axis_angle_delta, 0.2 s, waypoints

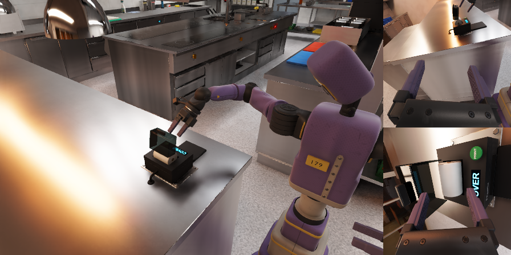R 211 -516 159, 63 -27 -73, -75 0 -66, 59. L 326 112 205, 2 -100 -7, -93 0 -38, 68. Camera 795 21 679, -67 -52 -53, -62 79 0

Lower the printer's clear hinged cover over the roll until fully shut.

right position: 0.1 -0.1 1.7; rotation: 0.62 0.67 0.40 1.2; gripper: 1.9
left position: 0.0 0.0 0.0; rotation: -0.61 -0.77 -0.19 0.1
